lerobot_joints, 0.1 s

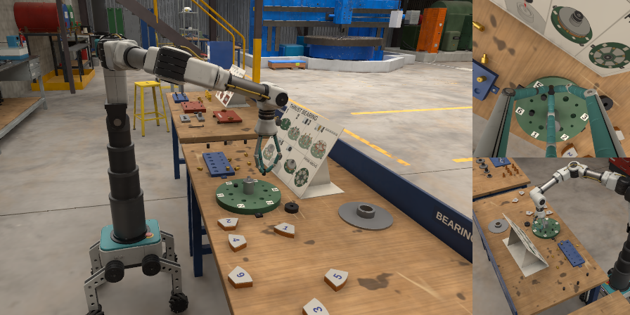R joints 94 68 -112 75 -84 71 -87, 529 -484 902, 0 0 -100, 6 -100 0, 10, tips 0 -12 199, 10 6 199, -9 5 199. Torso joints 422. Base. Camera 66 -1620 1434, 28 89 -37, 96 -29 1
{"j1.pos": 93.6, "j2.pos": 68.1, "j3.pos": -112.5, "j4.pos": 75.3, "j5.pos": -84.0, "j6.pos": 71.3, "j7.pos": -87.3, "grip.pos": 6, "thumb_x.pos": 0.0, "thumb_y.pos": -11.9, "thumb_z.pos": 198.5, "index_x.pos": 10.4, "index_y.pos": 6.3, "index_z.pos": 199.0, "middle_x.pos": -9.1, "middle_y.pos": 5.1, "middle_z.pos": 199.2, "t1.pos": 421.6, "forward.pos": 0.0, "left.pos": 0.0, "turn_left.pos": 0.0}

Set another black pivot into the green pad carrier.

{"j1.pos": 90.8, "j2.pos": 71.0, "j3.pos": -112.1, "j4.pos": 70.3, "j5.pos": -82.6, "j6.pos": 69.3, "j7.pos": -92.3, "grip.pos": 0, "thumb_x.pos": 0.0, "thumb_y.pos": 3.2, "thumb_z.pos": 193.2, "index_x.pos": -10.0, "index_y.pos": -5.8, "index_z.pos": 190.3, "middle_x.pos": 10.3, "middle_y.pos": -5.8, "middle_z.pos": 190.2, "t1.pos": 421.6, "forward.pos": 0.0, "left.pos": -0.1, "turn_left.pos": 0.0}
